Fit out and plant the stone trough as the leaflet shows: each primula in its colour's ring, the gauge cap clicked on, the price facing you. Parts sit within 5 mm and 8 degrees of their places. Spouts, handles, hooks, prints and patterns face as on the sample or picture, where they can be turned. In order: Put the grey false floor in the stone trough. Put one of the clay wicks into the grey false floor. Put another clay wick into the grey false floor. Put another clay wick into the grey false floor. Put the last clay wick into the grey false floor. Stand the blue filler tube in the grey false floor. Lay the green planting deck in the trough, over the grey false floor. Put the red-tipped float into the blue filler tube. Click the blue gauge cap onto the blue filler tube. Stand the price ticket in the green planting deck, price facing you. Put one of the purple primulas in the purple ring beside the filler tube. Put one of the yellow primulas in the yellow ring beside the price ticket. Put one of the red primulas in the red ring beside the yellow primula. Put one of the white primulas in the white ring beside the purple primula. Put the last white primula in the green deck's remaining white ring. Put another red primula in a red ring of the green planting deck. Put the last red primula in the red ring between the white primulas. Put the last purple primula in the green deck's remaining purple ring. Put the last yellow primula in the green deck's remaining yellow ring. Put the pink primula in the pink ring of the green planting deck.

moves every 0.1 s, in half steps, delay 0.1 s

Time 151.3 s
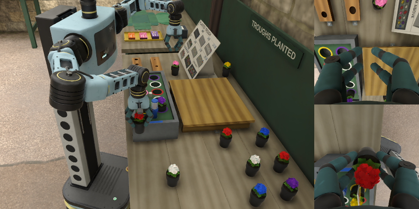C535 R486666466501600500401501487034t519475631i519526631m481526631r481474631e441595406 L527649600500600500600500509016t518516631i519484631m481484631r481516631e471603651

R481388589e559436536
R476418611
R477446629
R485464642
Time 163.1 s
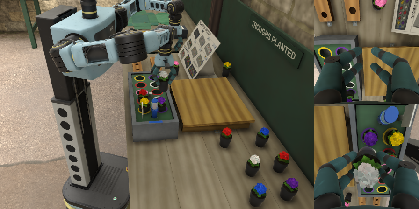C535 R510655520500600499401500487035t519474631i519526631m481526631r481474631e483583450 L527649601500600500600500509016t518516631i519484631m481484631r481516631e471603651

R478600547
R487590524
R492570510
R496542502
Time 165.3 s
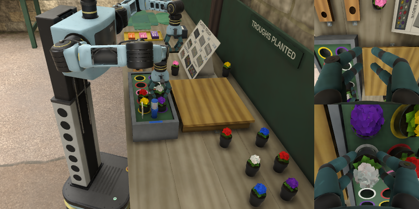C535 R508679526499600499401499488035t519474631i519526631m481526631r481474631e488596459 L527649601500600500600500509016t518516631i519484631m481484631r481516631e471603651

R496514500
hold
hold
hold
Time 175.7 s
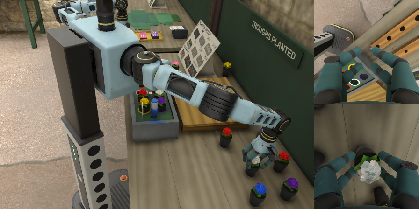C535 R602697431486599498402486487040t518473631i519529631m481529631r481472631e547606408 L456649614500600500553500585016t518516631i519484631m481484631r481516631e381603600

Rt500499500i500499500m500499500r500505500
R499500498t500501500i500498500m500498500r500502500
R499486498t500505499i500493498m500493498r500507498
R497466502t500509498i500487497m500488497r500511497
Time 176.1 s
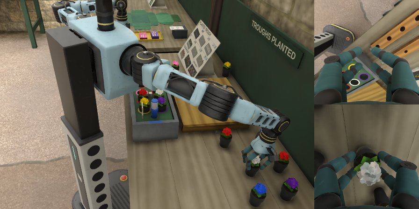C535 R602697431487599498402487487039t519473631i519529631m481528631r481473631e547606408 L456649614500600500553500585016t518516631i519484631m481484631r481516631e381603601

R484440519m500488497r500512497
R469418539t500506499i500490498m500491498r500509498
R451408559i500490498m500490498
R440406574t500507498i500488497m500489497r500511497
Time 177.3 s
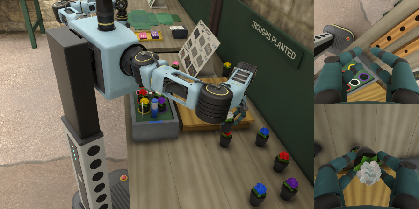C535 R574667469488599497402488487037t519474631i519527631m481527631r481475631e544603404 L456649614500600500553500585016t518516631i519484631m481484631r481516631e381603601

R409492614e547478560 Le500502500
R407494615e552472573
R409496614
R409498614
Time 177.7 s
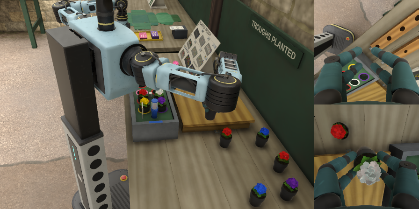C535 R560666488488599497402487487037t519474631i519527631m481527631r481475631e552599415 L456649614500600500553500585016t518516631i519484631m481484631r481516631e381603601

R410498615
R408498616
R408498616
R407498615
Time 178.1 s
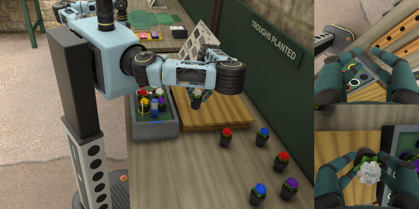C535 R547666506488599497402487487037t519474631i519527631m481527631r481475631e559596433 L456649614500600500553500585016t518516631i519484631m481484631r481516631e381603601

R407498615e519486634
R407498615e508486639
R408498616
R410498615
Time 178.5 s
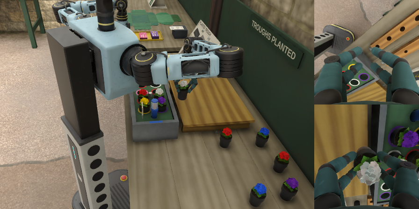C535 R533665525487599497402487487036t519474631i519527631m481527631r481475631e562594455 L456649614500600500553500585016t518516631i519484631m481484631r481516631e381603600

R410498615
R409500614
R407502615
R409506614
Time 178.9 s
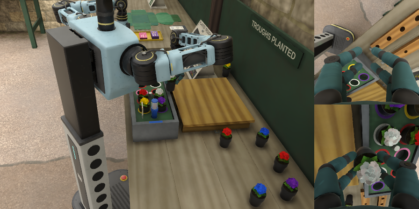C535 R519665544487599497402487487036t519474631i519527631m481527631r481475631e557595477 L456649614500600500553500585016t518516631i519484631m481484631r481516631e381603600

R413512608
R420520598
R438526576
R457528550
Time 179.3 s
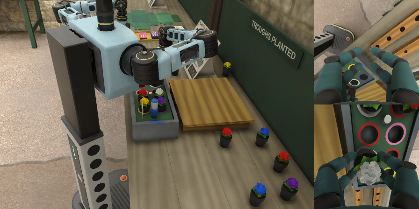C535 R506668560487599497402487487036t519474631i519527631m481527631r481475631e547598494 L456649614500600500553500585016t518516631i519484631m481484631r481516631e381603601

R477522526
hold
Rt499507499i501489497m501489498r501511497
R497500500t499505499i501491498m501492499r501508498
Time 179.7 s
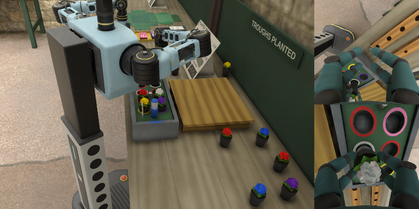C535 R503671564487599497402487487037t519474631i519527631m481527631r481474631e544600498 L456649614500600500553500585016t518516631i519484631m481484631r481516631e381603601

Ri501491498m501492499r501508498
Rt500506499i501491498r501508498
Ri501491498m501491498r501509498
hold
R499504496
R499514496498500501500
R499528496
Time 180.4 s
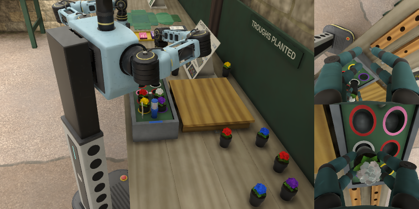C535 R503671564487599498402487487037t519474631i519527631m481527631r481474631e544600498 L456649614500600500553500585016t518516631i519484631m481484631r481516631e381603600

R500540497497500500500
R500546497
R500542497
R499532496
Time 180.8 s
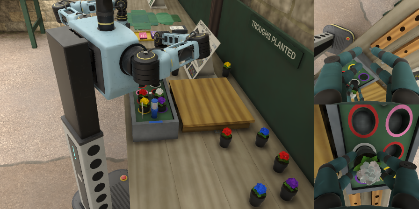C535 R503678564487599496402486488037t519474631i519527631m481527631r481474631e543604499 L456649614500600500553500585016t518516631i519484631m481484631r481516631e381603601

hold
R500508497
hold
hold
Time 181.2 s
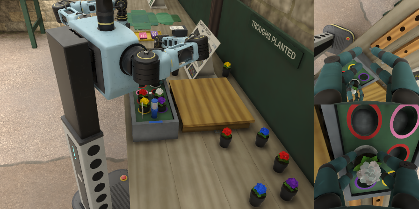C535 R503681563487599496402486488037t519474631i519527631m481527631r481474631e543605499 L456649614500600500553500585016t518516631i519484631m481484631r481516631e381603600

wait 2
Rt500503499i500495499m500496499r500504499
Rt500499500i500499500m500499500r500499500
Rt500498500i500502500m500502500r500498500
Rt500496500i500504500m500504500r500496500
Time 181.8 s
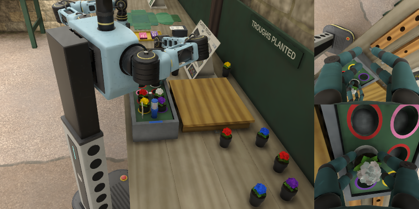C535 R503681564487599496402487488039t519473631i519528631m481528631r481473631e543605499 L456649614500600500553500585016t518516631i519484631m481484631r481516631e381603601

Rt500490500i500510500m500511500r500489500
Rt500488500i500512500m500512500r500487500
Rt500492500i500508500m500508500r500491500
Ri500503500m500503500
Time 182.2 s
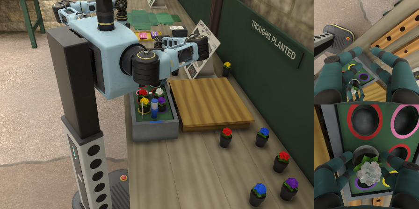C535 R503681564487599496402487488059t519462631i519538631m481538631r481463631e543605499 L456649614500600500553500585016t518516631i519484631m481484631r481516631e381603601

Rr500499500
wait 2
R500496497
R500492497
R498482497
R498462497
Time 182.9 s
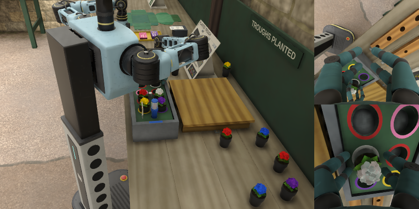C535 R504681564487599496402487488062t519461631i519539631m481539631r481461631e543605499 L456649614500600500553500585016t518516631i519484631m481484631r481516631e381603601

R498438497
R506418491
R518406477
R542416458502500499500
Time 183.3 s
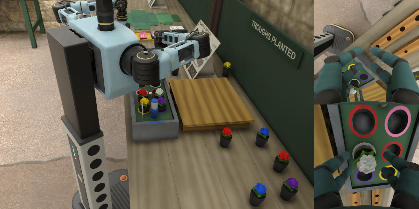C535 R504671563487599497402487488062t519461631i519539631m481539631r481461631e545599497 L456649614500600499553500585016t518516631i519484631m481484631r481516631e381603600

R566442431500500497500
R587470412501500494500
R598488399500500493500
R601500394e551484388
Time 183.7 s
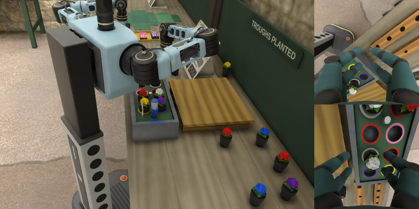C535 R514662553489599498401489488062t519461631i519539631m481539631r481461631e554594483 L456649614500600499553500585016t518516631i519484631m481484631r481516631e381603600

R603508393500500493500
R601510394
R603512393500500493500
R603512393
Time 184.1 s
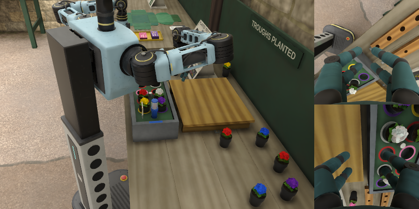C535 R529662539492600498401492488062t519461631i519539631m481539631r481461631e559593469 L456649614500600499553500585016t518516631i519484631m481484631r481516631e381604600

R603514393500500493500
R603514393500500493500
R603514393500500493500
R603514393500500493500e485510393
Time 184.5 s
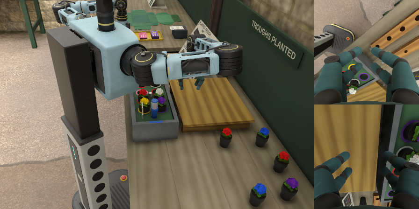C535 R548665520496600499401496488062t519461631i519539631m481539631r481461631e561595444 L456649614500600499553500585016t518516631i519484631m481484631r481516631e381604600

R603516393500500493500
R603514393500500493500
R603514393500500493500
R603514393500500493500
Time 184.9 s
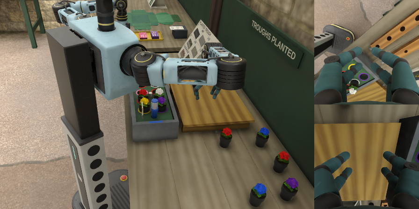C535 R564667504499600500401499488062t519461631i519539631m481539631r481461631e557597427 L456649614500600499553500585016t518516631i519484631m481484631r481516631e381603600

R605516392499500491500
R603516393499500491500
R605514392499500491500
R605514392500500493500
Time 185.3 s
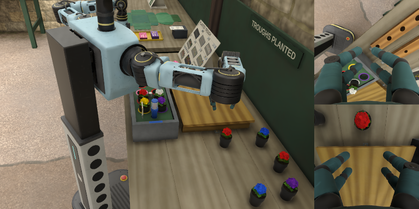C535 R581669487503600501401503488062t519461631i519539631m481539631r481461631e552600415 L456649614500600500553500585016t518516631i519484631m481484631r481516631e381603600

R605514392500500493500
R603514393500500493500e479506473
R603514393500500493500e486504480
R603514393499500491500e492502489
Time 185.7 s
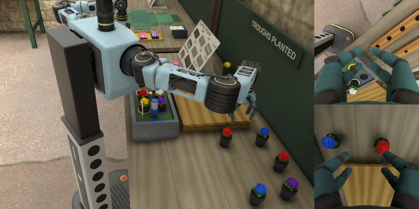C535 R598671471506600501401506487062t519461631i519539631m481539631r481461631e549602410 L456649614500600500553500585016t518516631i519484631m481484631r481516631e381603600

R603516393499500491500e496502498
R603518393500500490500
R603520393
R600526395500500493500
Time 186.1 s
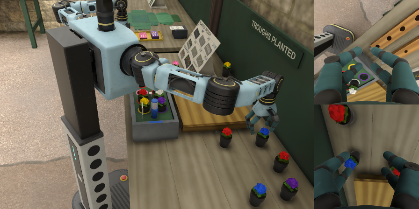C535 R615673454509600502401509488062t519461631i519539631m481539631r481461631e549602410 L456649614500600500553500585016t518516631i519484631m481484631r481516631e381603600

R594530401499500491500
R579534417499500491500
R555536439
R532530462
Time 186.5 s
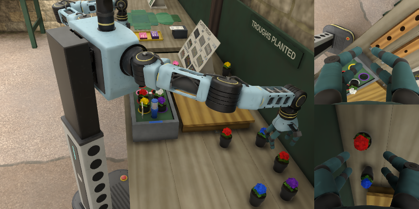C535 R628678441512599503401512487062t519461631i519539631m481539631r481461631e552604415 L456649614500600500553500585016t518516631i519484631m481484631r481516631e381603600

R515520480
hold
R502502496
hold
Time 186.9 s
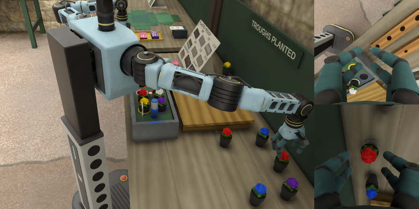C535 R632682436513599502402513487062t519461631i519539631m481539631r481461631e554605418 L456649614500600500553500585016t518516631i519484631m481484631r481516631e381603600

hold
hold
R497528500t500505500i500495500m500495500r500505500
R494556499
R494576499t500505500m500495500r500505500
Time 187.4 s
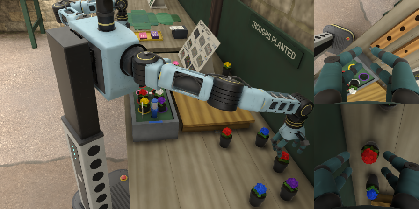C535 R633684436513599502402514487058t519463631i519537631m481537631r481463631e554607419 L456649614500600500553500585016t518516631i519484631m481484631r481516631e381603600

R497580500t500505500i500495500m500495500r500505500
R497566500t500505500i500495500m500495500r500505500
R497546500500500497500t500505500i500495500m500495500r500505500
R497524500t500505500i500495500m500495500r500505500
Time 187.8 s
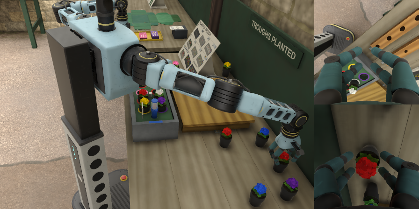C535 R632695436513599502402513487048t519469631i519533631m481532631r481468631e556610422 L456649614500600500553500585016t518516631i519484631m481484631r481516631e381603600

Rt500505500i500494500m500495500r500505500
Rt500505500i500494500m500495500r500506500
R497498500t500499500i500494500m500499500r500506500
R497482500t500502500i500496499m500496499r500504499
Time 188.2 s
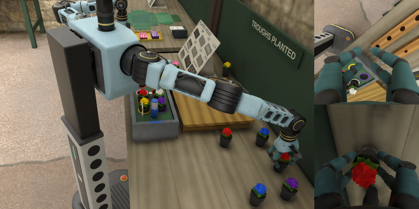C535 R632698436514599502402515487037t519474631i519527632m481528631r481473632e556612423 L456649614500600500553500585016t518516631i519484631m481484631r481516631e381603600

R494462502t500506499i500491498m500490498r500509498
R479436515t500510497i500487496m500486496r500514496
R457418533i500486496m500486496
R434410552t500508498
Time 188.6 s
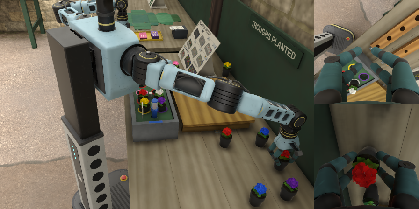C535 R631692438514599502402514487035t519475631i519526631m481527631r481474631e553607417 L456649614500600500553500585016t518516631i519484631m481484631r481516631e381603600

R415412567
R403422578
R398432584
R393442588
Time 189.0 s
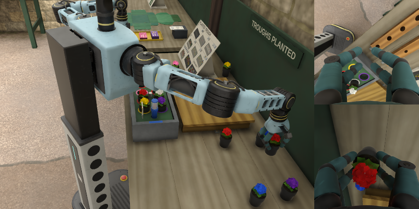C535 R618679448515599502402515488035t519475630i519526631m481526631r481474631e546604407 L456649614500600500553500585016t518516631i519484631m481484631r481516631e381603601

R390450587
R387458590
R385466591
R384470592
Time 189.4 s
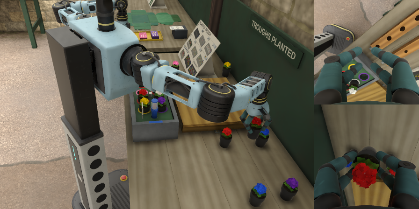C535 R603672461515599502402515488035t519475631i519526631m481526631r481474631e544604404 L456649614500600500553500585016t518516631i519484631m481484631r481516631e381603601

R384474592e516486518 Le500502500
R385474594e522484528
R385474594e529478538 Le501498502
R384476592e536478548
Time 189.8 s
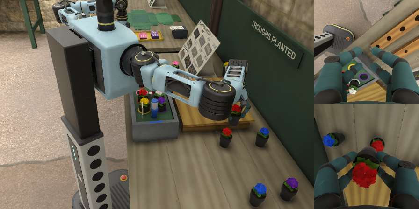C535 R583666478515599502402516488035t519475631i519526631m481526631r481474631e546602407 L456649614500600500553500585016t518516631i519484631m481484631r481516631e381604601

R384476592e542470559
R384476592e546472572
R384474592e548470589
R384476592e547466604
